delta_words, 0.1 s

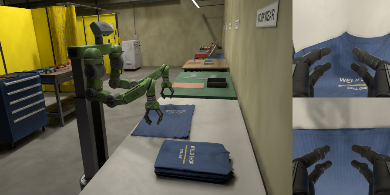R 26 560 1349, 8 100 -3, -97 9 24, 42, tips 18 -29 147, 18 29 147, -18 29 146, -18 -29 146. L 168 560 1923, 8 100 -3, 97 -9 -25, 42, tips 18 29 147, 18 -29 146, -18 -29 147, -18 29 147. Base. Camera 1448, -1 28 96, 100 5 0

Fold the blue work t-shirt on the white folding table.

R left 16 down 7 away 6 ccw 1 tipleft 2 close 1t500499500i500500500m500500500r500500500 L left 18 down 7 away 6 tipaway 1 ccw 1 tipleft 2 close 1t500500500i500500500m500500500r500500500
